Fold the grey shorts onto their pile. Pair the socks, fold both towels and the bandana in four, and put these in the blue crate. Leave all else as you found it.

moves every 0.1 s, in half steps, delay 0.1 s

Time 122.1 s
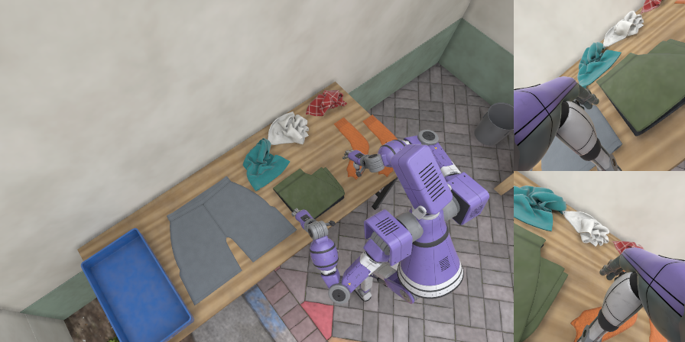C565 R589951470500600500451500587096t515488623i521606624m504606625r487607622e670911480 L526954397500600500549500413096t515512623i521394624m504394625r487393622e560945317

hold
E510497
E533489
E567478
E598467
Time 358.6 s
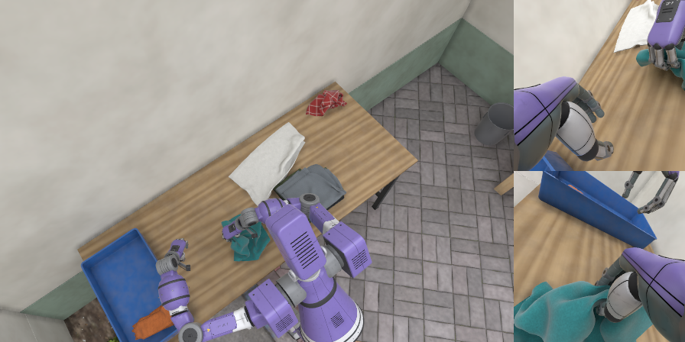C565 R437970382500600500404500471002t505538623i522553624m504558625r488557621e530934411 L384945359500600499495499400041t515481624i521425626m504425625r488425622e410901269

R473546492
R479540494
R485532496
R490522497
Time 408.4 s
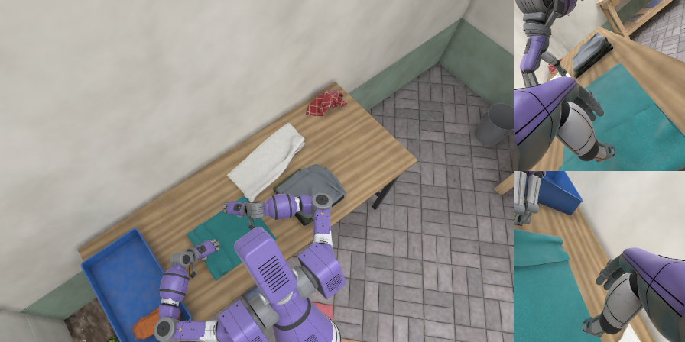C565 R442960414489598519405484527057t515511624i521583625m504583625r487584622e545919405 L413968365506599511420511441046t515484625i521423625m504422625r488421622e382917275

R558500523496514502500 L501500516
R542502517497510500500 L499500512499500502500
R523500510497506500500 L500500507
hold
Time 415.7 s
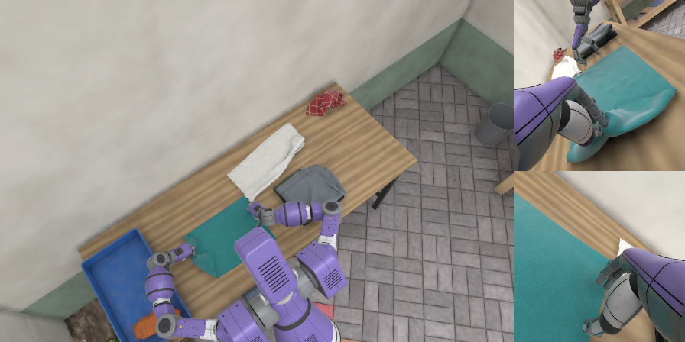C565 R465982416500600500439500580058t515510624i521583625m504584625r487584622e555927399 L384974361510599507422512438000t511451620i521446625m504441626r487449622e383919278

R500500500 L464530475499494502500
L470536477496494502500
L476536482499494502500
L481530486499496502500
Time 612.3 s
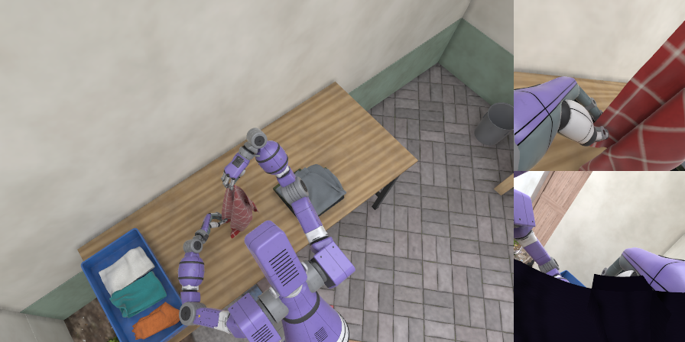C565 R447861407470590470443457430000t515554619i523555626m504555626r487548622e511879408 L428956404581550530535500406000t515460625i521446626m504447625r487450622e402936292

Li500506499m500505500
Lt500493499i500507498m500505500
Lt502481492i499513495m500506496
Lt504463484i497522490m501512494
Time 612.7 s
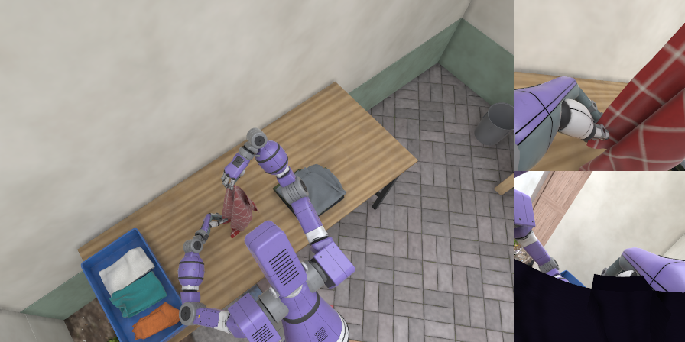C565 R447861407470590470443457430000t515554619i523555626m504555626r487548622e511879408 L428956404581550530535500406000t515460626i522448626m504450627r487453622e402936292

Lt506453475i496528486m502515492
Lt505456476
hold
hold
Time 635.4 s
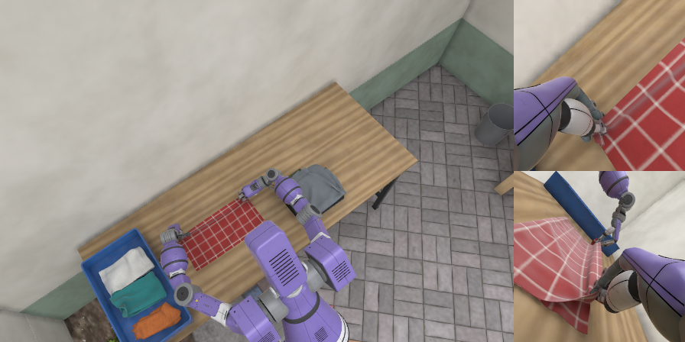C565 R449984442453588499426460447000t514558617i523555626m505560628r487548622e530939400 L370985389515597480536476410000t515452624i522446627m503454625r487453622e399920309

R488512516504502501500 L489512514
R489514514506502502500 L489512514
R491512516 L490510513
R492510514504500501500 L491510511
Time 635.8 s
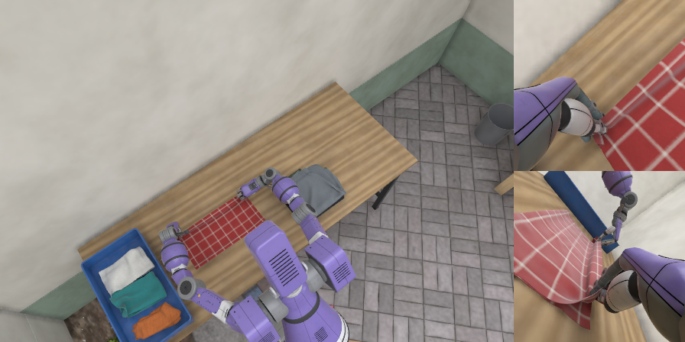C565 R447987445452588503426461446000t513558617i523555626m505560628r487548622e525936401 L368987392515597480536476410000t515452624i522446627m503454625r487453622e402920315

R491508511504500501500 L493508510
R494508508e479482504 L494506508
R495504506502502501500e485486503 L495504506
Re492492501
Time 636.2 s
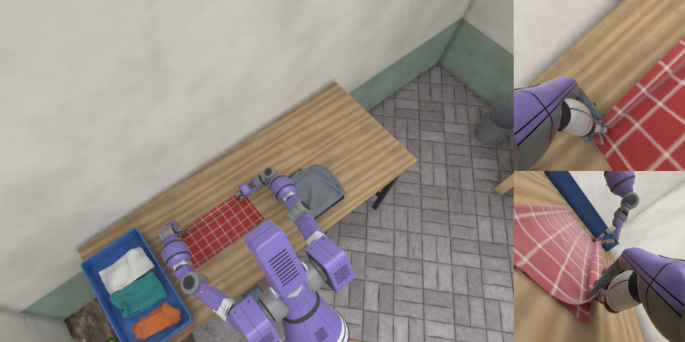C565 R445989447451587504426461445000t513558617i523555626m505560628r487548622e518931402 L366989394515597480536476410000t515452624i522446627m503454625r487453622e405920320

hold
hold
hold
hold
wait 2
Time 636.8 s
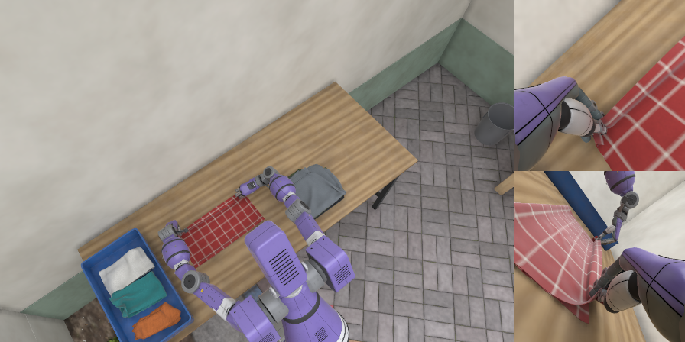C565 R445989448451587505426461446000t514558617i523555626m505560628r487548622e517930402 L366989394515597480537476410000t515452624i522446627m503454625r487453622e405920321

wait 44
R504492498 L504492495
R509482492 L506482489
R513474483 L511472483
R516468479 L514466478
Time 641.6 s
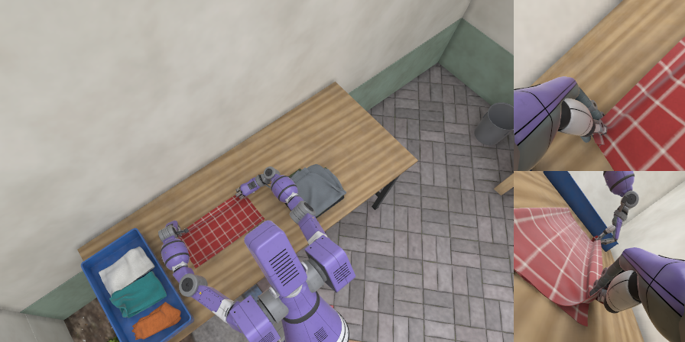C565 R446986446451587505425461446000t514558617i523555626m505560628r487548622e522934401 L367986393514597480537476410000t515452624i522446627m503454625r487453622e403920318

R518462476 L518462473e467486444
R519460472 L519460472e470482447
R520460470500498500500 L520458470500500497500
R521460473 L522458469
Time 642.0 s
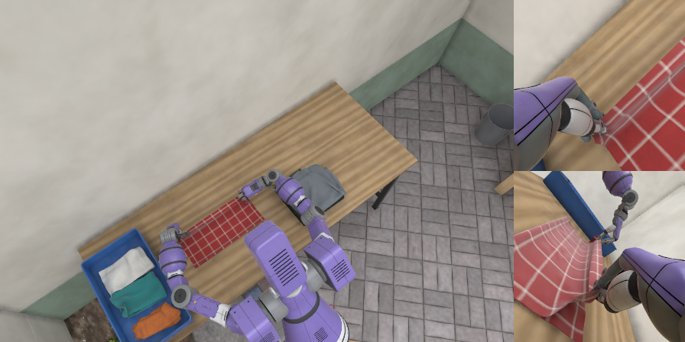C565 R450978441451587505425462446000t514558617i523555626m505560628r487548622e536942399 L371978387514597480537476410000t515452624i522446627m503454625r487453622e396917306

R522460471498500503500 L522460469501502498500
R522460471495502504500 L522460469
R523460470495504504500 L522458469500502497500
R523460470496504502500 L522458469
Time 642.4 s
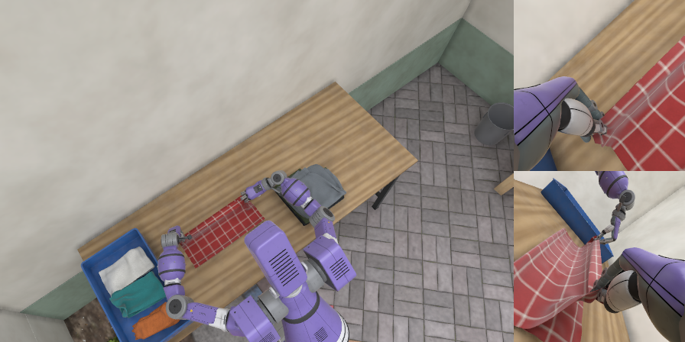C565 R455969434450587504425460447000t514558617i523555626m505560628r487548622e546944398 L376969381514597481536477410000t515452624i522446627m503454625r487453622e392915296

R522460469494502501500 L523460467498502499500
R522460469493502502500e542494497 L523460467
R524466468495504504500 L523464467501502498500
R526472467495504504500 L524468465
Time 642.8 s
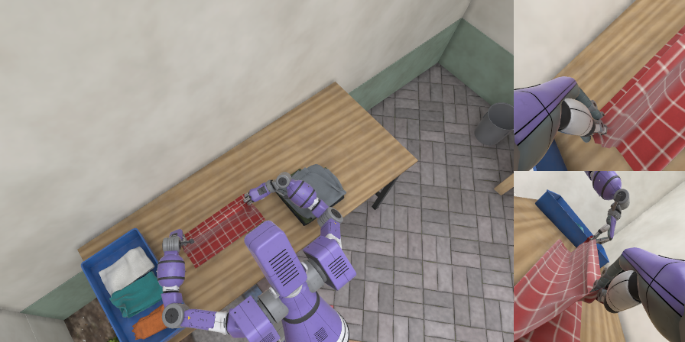C565 R460961427449586502424457451000t514558617i523555626m505560628r487548622e555944397 L381961374515597481535477409000t515452624i522446627m503454625r487453622e390911288

R527476465495502504500 L525474464498502499500
R527480465495502504500 L525478464498502499500
R528482463493504502500 L528480463e498482460
R529484462493504502500 L530482460
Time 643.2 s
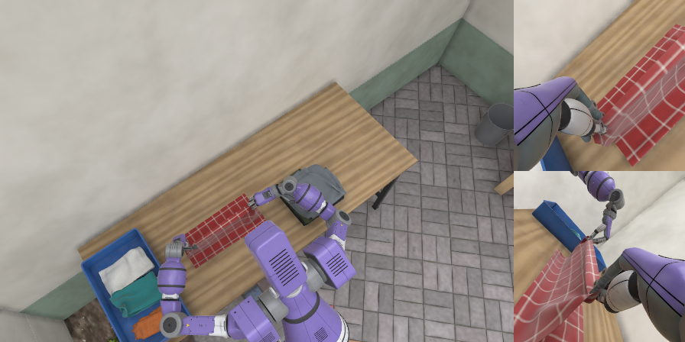C565 R465956420447585501424453454000t514558617i523555626m505560628r487548622e565944394 L386955366515597481533477409000t515452624i522446627m503454625r487453622e389909279

R530486460493504502500 L532484459
R532490459493504502500 L530488458
R528492463496504502500 L526490462
R524494468496504502500 L524494468
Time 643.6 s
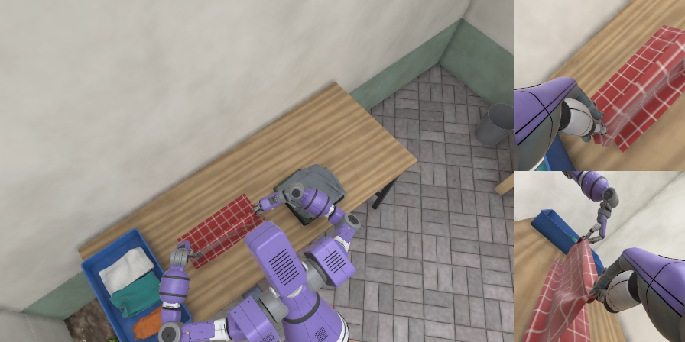C565 R472953411446584499424450459000t514558617i523555626m505560628r487548622e575944389 L393952357515597481533477409000t515452624i522446627m503454625r487453622e389906270

R521496476496502502500 L518496476
R515500484 L513498483
R506500492 L507500490
hold
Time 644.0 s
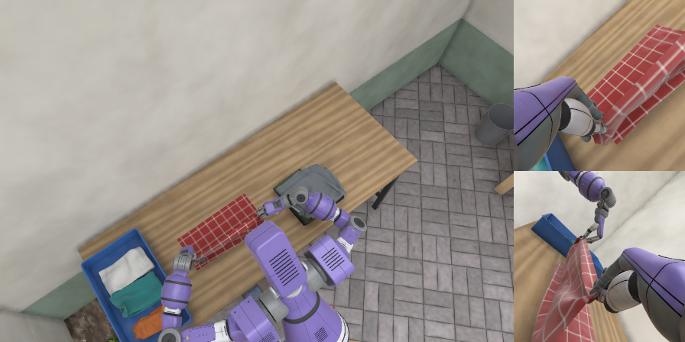C565 R476952406445583498424449461000t514558617i523555626m505560628r487548622e581943385 L397951352515597481533477409000t515452624i522446627m503454625r487453622e390905264

R500500500
hold
R500500500500502500500
hold
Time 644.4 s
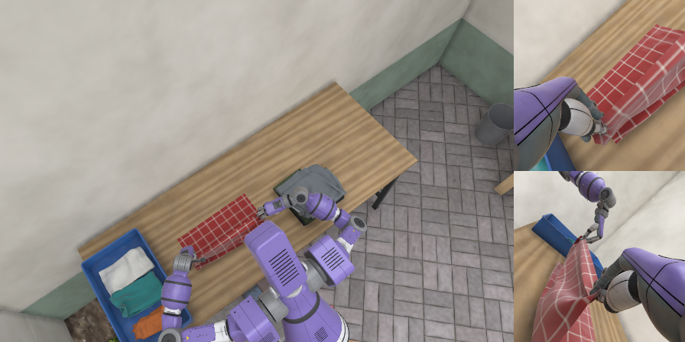C565 R476952406445583498423449461000t514558617i523555626m505560628r487548622e581943385 L397951352515597480533476409000t515452624i522446627m503454625r487453622e390905264

hold
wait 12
R505502496499500502500 L505500494
R510502490497502500500 L511502486
R513504483497502500500 L514504478
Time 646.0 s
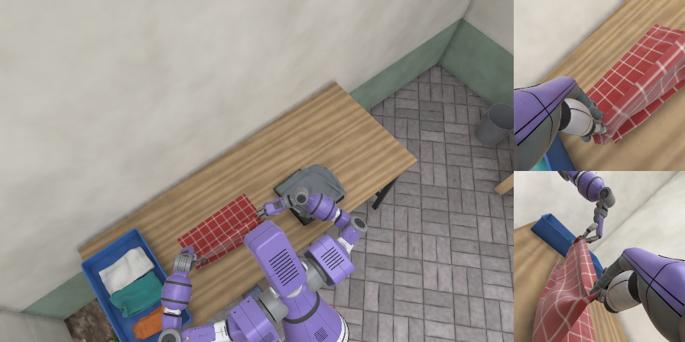C565 R476952405444583498423448462000t514558617i523555626m505560628r487548622e582943384 L397951351515597480533476409000t515452624i522446627m503454625r487453622e390904264

R517504478496502502500 L518504473
R519504475496504502500 L523504470
R521506473496504502500 L526504467
R521506473496504502500 L526506467
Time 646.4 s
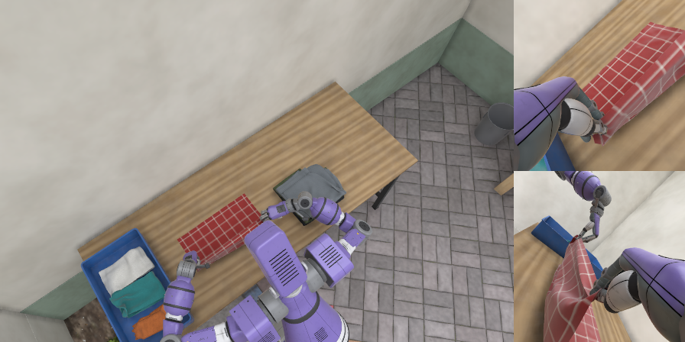C565 R480953400444583497423446465000t514558617i523555626m505560628r487548622e587943380 L402952345515597481533477409000t515452624i522446627m503454625r487453622e391903258

R521506473496504502500 L524506465
R519506475496504502500 L524506465498502499500
R519506475496504502500 L524504468
R520506477496502502500 L522504471
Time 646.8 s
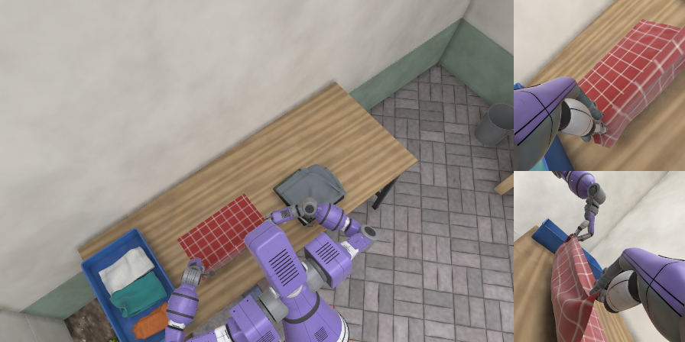C565 R484954394442581496423444469000t514558617i523555626m505560628r487548622e593942374 L407954338515597480532476408000t515452624i522446627m503454625r487453622e394901251

R516504482496502502500 L517504475
R511502486 L512504481
R507502490 L509502489
R504502495 L505500494
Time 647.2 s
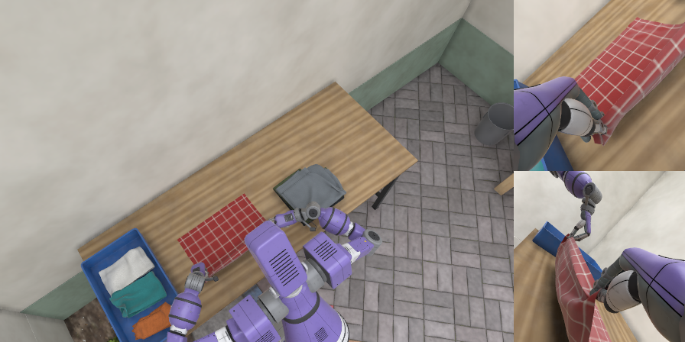C565 R487955390441581495423442472000t514558617i523555626m505560628r487548622e596942368 L410954333515597480532476408000t515452624i522446627m503454625r487453622e396899246

hold
hold
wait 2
R497500508 L495500506
R492500514501500498500 L488502516
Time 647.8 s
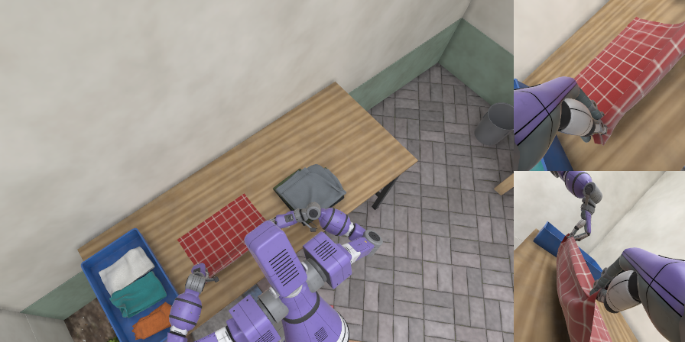C565 R487955390441581495423443471000t514558617i523555626m505560628r487548622e597942368 L411954332515597480532476408000t515452624i522446627m503454625r487453622e396899246

R484502521504498498500 L481502525
R479502527507496498500 L477502530
R477504533508494496500 L473504535
R477504533508494496500 L472504537
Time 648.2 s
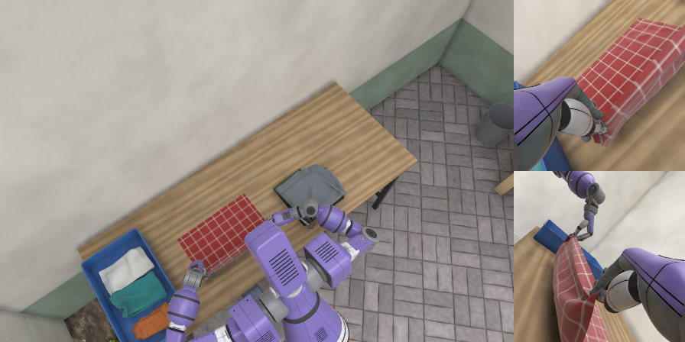C565 R484956394442582496423444469000t514558617i523555626m505560628r487548622e593942373 L407955337515597480532476409000t515452624i522446627m503454625r487453622e394901250

R476504532507494498500 L474506538e489508534
R476506532507494498500 L474508538
R477508533508496496500 L474508533
R477508530506496495500 L474510533
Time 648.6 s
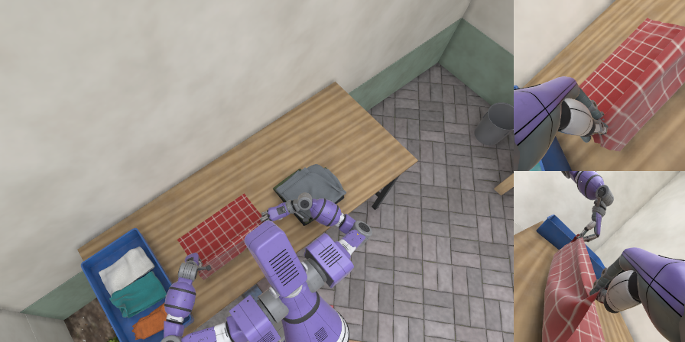C565 R479957401445583498423448462000t514558617i523555626m505560628r487548622e586943380 L402956345515597480532476409000t515452624i522446627m503454625r487453622e392904258

R477510530505494496500 L474512533502498501500
R478514531504494495500 L476516532
R478520531502494497500 L478522531500498500500
R477524530502494497500 L480524530
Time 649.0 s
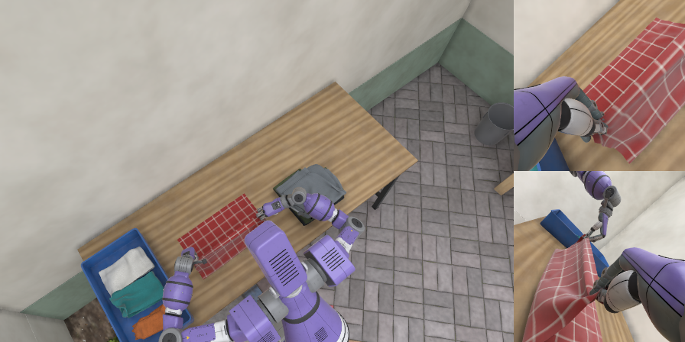C565 R474959408448585499423452457000t514558617i523555626m505560628r487548622e578945385 L396959353515597480533476409000t515452624i522446627m503454625r487453622e391907265

R477526530504494495500 L478528529499498502500
R480528530504496495500 L478530529
R480530530501496496500 L480532530502498501500
R480532530501494496500 L478532531502498501500
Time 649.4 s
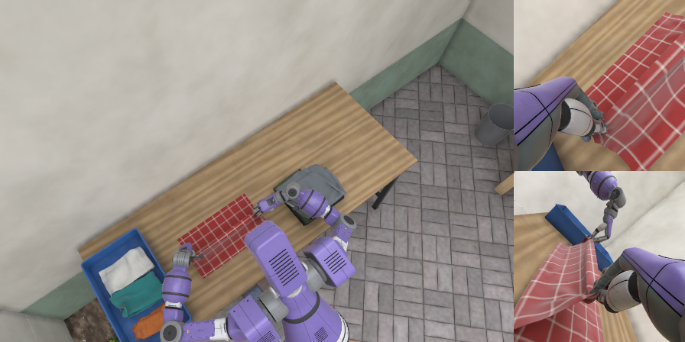C565 R470965415450587498424455453000t513558617i523555626m505560628r487548622e570946389 L392965359515597480534475409000t515452624i522446627m503454625r487453622e390910272

R478532529504494495500 L477532530
R478532529504496495500 L478532529500498500500
R481528528502496497500 L481530528
R481526528 L481528528e501508531
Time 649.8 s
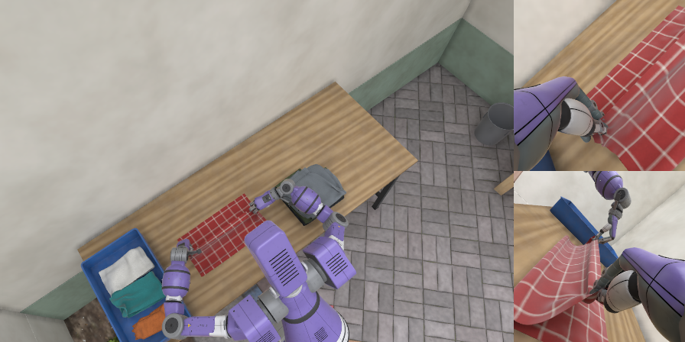C565 R465972421453588497425458449000t513558617i523555626m505560628r487548622e560947392 L387972366516597480536476410000t515452624i522446627m503454625r487453622e391914278

R480528530 L478528529
R481528528 L478528529
R481526528 L480528530
R481526528 L479528527
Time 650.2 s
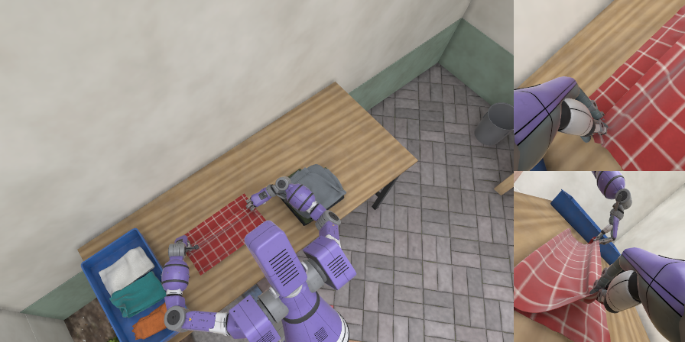C565 R461978427453588497425459448000t513558617i523555626m505560628r487548622e552947394 L383978372516597480536476410000t515452624i522446627m503454625r487453622e392917286

R483524525 L482526524
R485522519 L484522521
R489516514 L488516516
R494510511 L491512511
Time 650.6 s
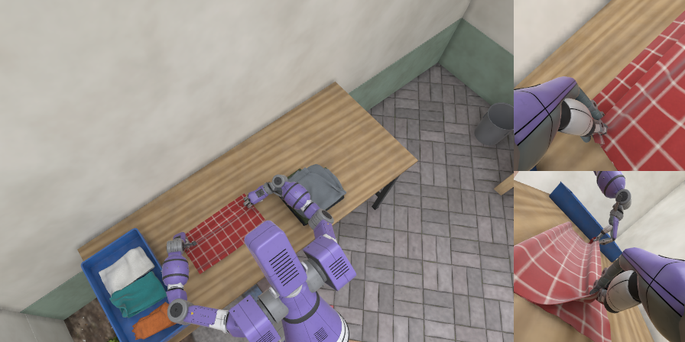C565 R457984432453588497425459448000t513558617i523555625m505560628r487548622e544946396 L379984378516597480536476410000t515452624i522446627m503454625r487453622e393920293

R497504508
L499502502
hold
hold
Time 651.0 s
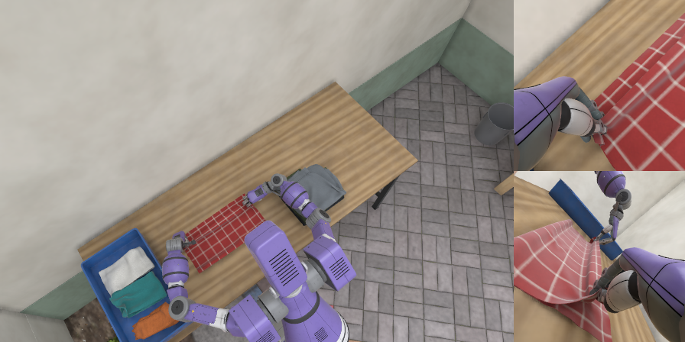C565 R456985434453588497425459448000t513558617i523555626m505560628r487548622e542946396 L378985379516597480536476410000t515452624i522446627m503454625r487453622e394920295

hold
hold
hold
hold
L500500500
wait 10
R499502502 L498502503
R496504505 L496504505
R495506506 L494504508
R494506508 L491506508
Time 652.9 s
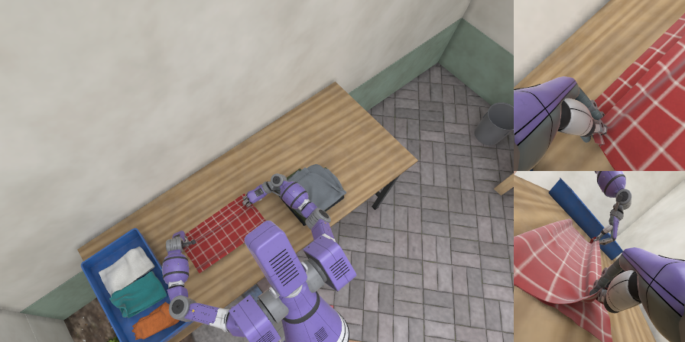C565 R456986434454588497425459448000t513558617i523555625m505560628r487548622e541946396 L377986380516597480536476410000t515452624i522446627m503454625r487453622e394921295

R493506510501500498500 L491508511500500503500
R491506511 L490508513
R491508511 L490508513
R491508511 L490508513
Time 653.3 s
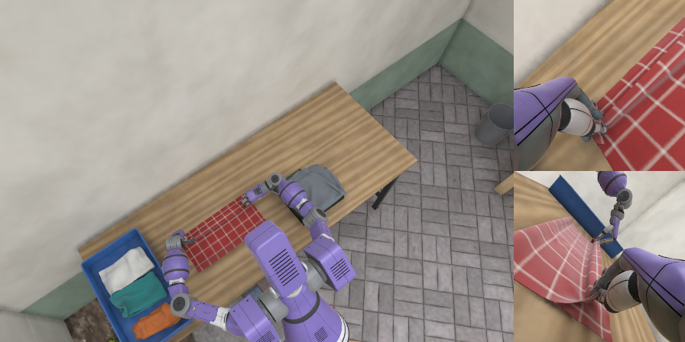C565 R454987436454589497425459448000t513558617i523555625m505560628r487548622e538944397 L375987382515597480536476410000t515452624i522446627m503454625r487453622e395921299

R493508510 L491508511
R494504508502500501500 L491506508
R497504508 L494504508
R498502506 L496502505
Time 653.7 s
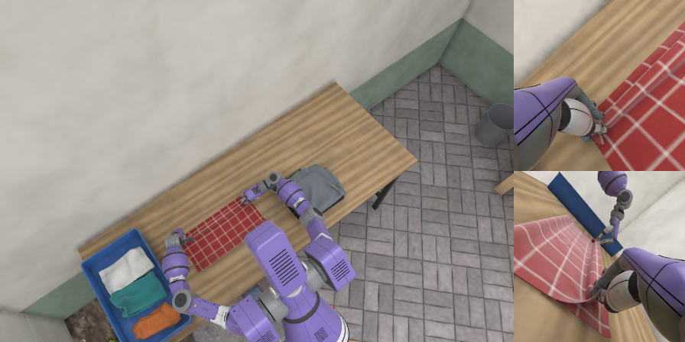C565 R452989438454589498425459448000t513558617i523555625m505560628r487548622e534943398 L374989384515597480536476410000t515452624i522446627m503454625r487453622e397922302

L498502503
hold
L500500500
hold
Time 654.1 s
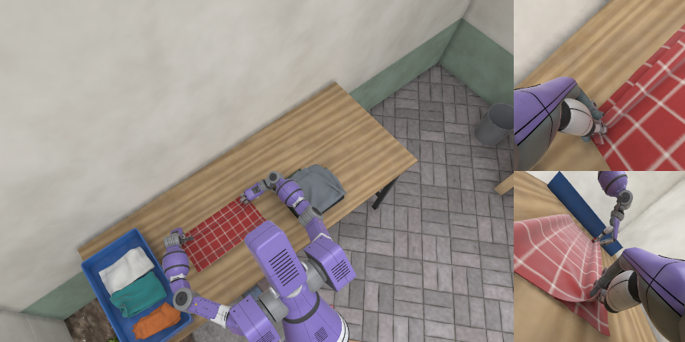C565 R452989439454589498425459448000t513558617i523555625m505560628r487548622e533942398 L373989385514597480536476410000t515452624i522446627m503454625r487453622e397922303

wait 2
R499500502t506518489 Lt505462477i496527487
R499500502500498500500t505509494i497483492m499486492r500503500 Lt504472485i497522490m502505495r500497500
R500500503t503493503i497493497m499492495r500506500 L499500502t501489495i498514495m501501498r500498500
R500500503t502476507i498505500m499501497r500510500 L496500502t500508500i499500499m500492500r500492500
R499498504t502478508i497503501m500498498r500507500 L498498503t499505500i499505498m500497500r500498500
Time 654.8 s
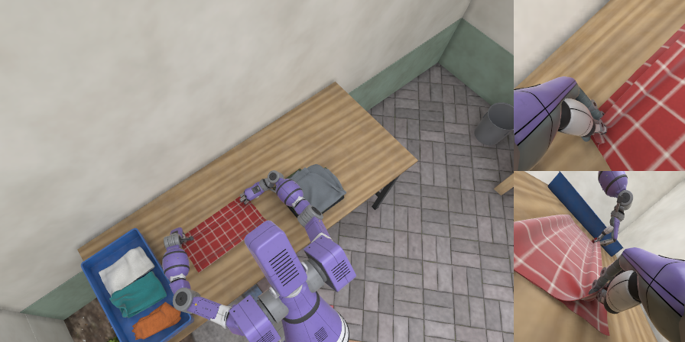C565 R452989440454589497426459447000t513557617i525554625m504559628r487551622e532941399 L373989385514597480536476410000t516452624i522445627m504453625r487451622e397922303

R501498506t504470507i498510500m500503497r500511500 L498498503t499511500i499499498m500490501r500494500
R501496506t502485503i498504500m500501499r500505500 L496498505i498502497m500493501r500498500
R500496507t500491500i499508500m500507500r500508500 L494498505t499512500i498495498m500488500r500493500
R498496509t499501500i500502500m500502501r500502500 L494498505t500504500i499496500m500497500r500496500
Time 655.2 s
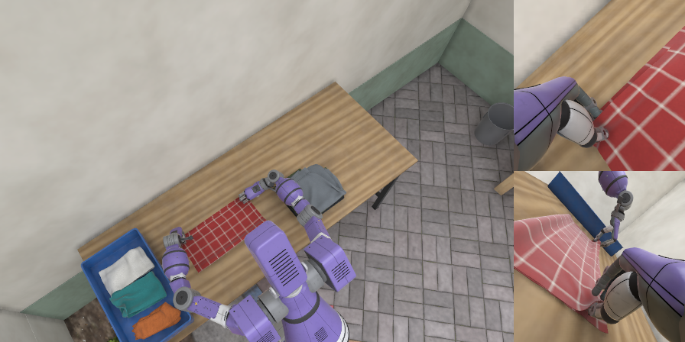C565 R452988441454589497426459447017t516529625i521561625m504561624r487562622e531941399 L372989386514597480536476410001t515462624i521446625m504445625r487446622e398922305

R500496513t499497500i501507500m500507501r500507500 L492496507t500506500i500491501m500494500r500492500
R504492518t500496500i501506500m500506500r500506500 L489494511t500508500i501489501m500492500r501490500
R506484525 L482486517t500509500i501489501m500490500r501490500
R507478528t500500499i500501500m500501500r500499500 L478480516t500502500i501498500m500498500r500497500
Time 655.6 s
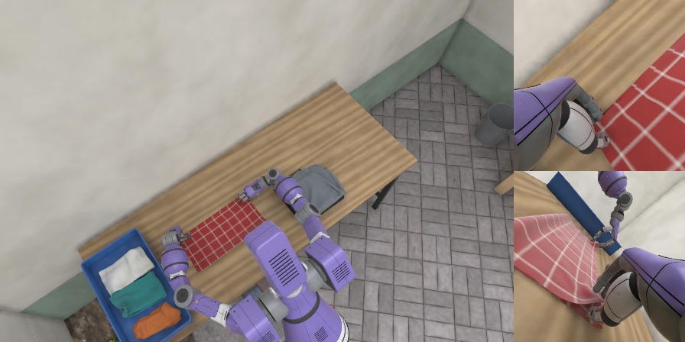C565 R452987443453588497426459447026t515526625i521568625m504567626r487568622e528938401 L370988388514597480536476410017t515470624i520437625m504437625r487437622e398921307

R504476521t500496500i500504500m500504500r500503500 L483476512t500504500i500496500m500497500r500495500
R503474512i500503500 L491476506502502501500t500505500i500495500m500495500r500494500
R502472504t500496500r500504500 L499472502505506504500m500494500r500494500
R501472498 L500470500506508505500t500502500i500498500m500498500r500498500
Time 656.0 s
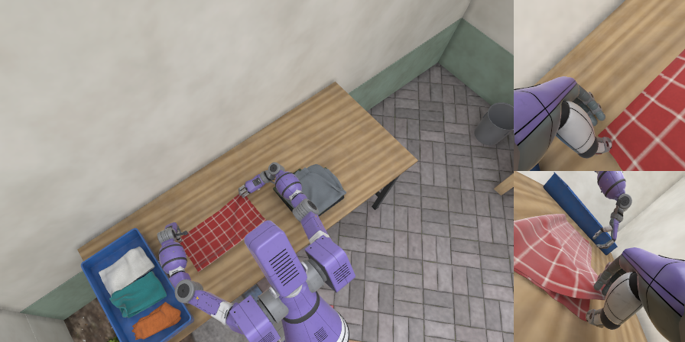C565 R453982448453588497426459447035t515522625i521572626m504572625r487572622e526933404 L367983390514597481535477409030t515476624i521430625m504430625r488430622e399919311

R501470498t500497500i500503500m500503500r500503500 L501468498508508503500t500504500i500497500m500497500r500497500
R501468498r500503500 L501466498506508502500i500497500m500497500r500497500e487484480
R501470498 L500470497505506504500
R502472497 L500472500505504504500
